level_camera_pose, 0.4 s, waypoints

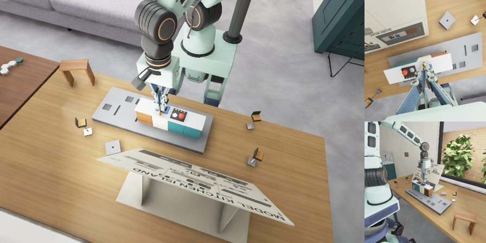R -38 519 387, 1 100 0, -95 1 30, 3. Base. Camera 679, 5 85 53, 100 -6 0
R491630347501600500405501530003 B500500500

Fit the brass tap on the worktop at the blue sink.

R491631347501600500405501530000
